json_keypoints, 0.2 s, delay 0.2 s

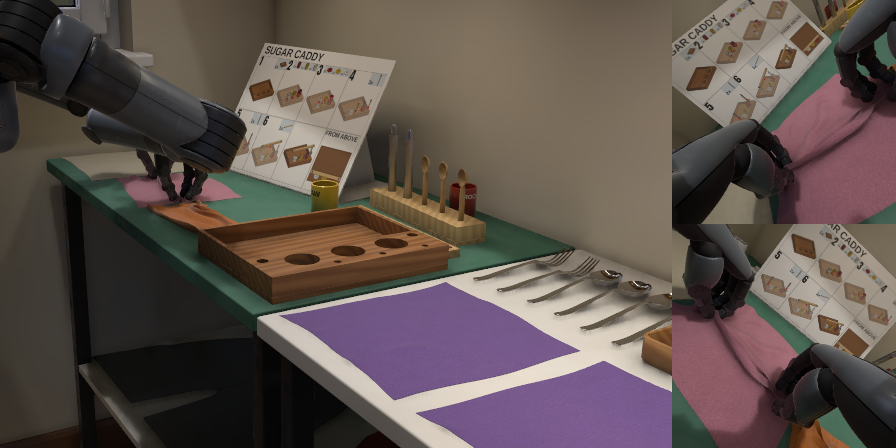R 524 -7 817, 0 -1 -100, 98 -18 0, 13, tips 17 35 123, 25 63 125, 6 67 124, -13 53 121. L 599 150 816, 0 1 -100, -88 47 0, 0, tips 18 -43 122, 25 -58 123, 6 -51 125, -13 -51 121. Base. Camera -591 -1310 1264, 74 61 -29, 64 -77 2
{"right": {"points": [523.7, -5.8, 936.8, 507.7, -3.5, 816.7, 540.6, -9.5, 816.9], "thumb": [16.5, 35.5, 123.5], "index": [25.0, 63.5, 124.9], "middle": [5.6, 67.3, 124.3], "ring": [-13.1, 52.8, 121.5]}, "left": {"points": [598.7, 149.2, 936.4, 590.3, 154.5, 816.4, 608.0, 145.1, 816.4], "thumb": [17.9, -43.0, 122.3], "index": [24.5, -57.9, 123.0], "middle": [5.6, -51.3, 124.6], "ring": [-12.9, -51.3, 121.0]}, "base": [0.0, 0.0, 0.000]}

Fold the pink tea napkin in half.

{"right": {"points": [524.9, -5.7, 933.2, 510.9, -4.2, 813.3, 537.5, -9.1, 813.2], "thumb": [16.5, 41.8, 123.5], "index": [25.0, 61.6, 124.4], "middle": [5.6, 66.5, 124.6], "ring": [-12.4, 47.6, 120.6]}, "left": {"points": [600.3, 149.4, 933.0, 591.5, 154.8, 813.0, 609.6, 145.1, 813.0], "thumb": [22.3, -75.9, 103.0], "index": [23.2, -42.5, 116.0], "middle": [5.6, -38.7, 118.5], "ring": [-13.0, -51.2, 121.0]}}
